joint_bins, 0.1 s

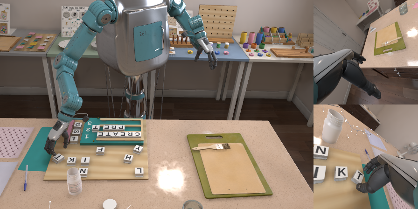R joints -17 37 21 86 5 -67 70, 261 -641 60, -1 0 -100, 16 -99 0, 45, tips 15 17 124, 21 77 125, 4 77 125. L joints 24 31 -31 141 20 -111 46, 368 180 289, 0 0 -100, -100 0 0, 96, tips 15 12 123, 21 -106 124, 4 -106 125. Torso joints 552. Base. Camera 1261 -1027 960, -60 59 -54, 67 74 5

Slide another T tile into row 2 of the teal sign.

129 129 127 123 131 133 125 119 128 128 128 128 128 128 128 128 128 128 128 128 128 128 128 128 255 128 128 128 128 128 128 128 128 128 128 128 128 128
